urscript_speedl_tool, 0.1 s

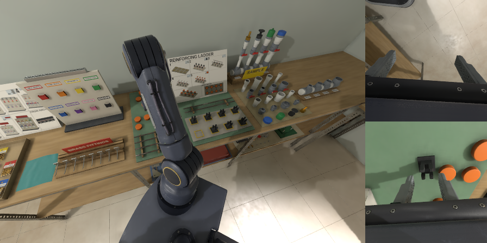R -178 663 549, -7 99 15, -89 0 -45, 44. L -463 482 -263, 0 100 0, -41 0 -91, 110. Base. Head -66 54. Camera 745, 0 81 58, 100 0 0

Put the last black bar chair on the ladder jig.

speedl(in_tool([0.001, 0.006, -0.004, 0.00, 0.00, 0.00]), a=5) # right
rq_move(151) # right
speedl(in_tool([0.000, 0.000, 0.000, 0.00, 0.00, 0.00]), a=5) # left
rq_move(0) # left
set_base([0.000, 0.000, 0.00])
set_head([0.00, 0.00])
